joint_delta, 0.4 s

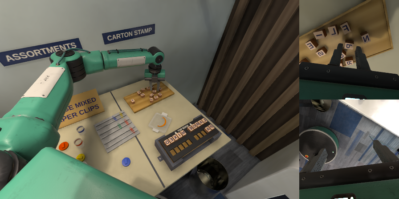R joints 31 123 -23 118 121 -87 12, 346 -531 307, 0 0 -100, 0 -100 0, 110. L joints 87 34 -95 77 89 -82 61, 698 223 49, 0 -1 -100, 32 -95 1, 30. Torso joints 470. Base. Head 22 45. Camera 129 29 563, 65 26 -71, 37 -93 0

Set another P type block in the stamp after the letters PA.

L489494497493492506501500 B500500500 E499500
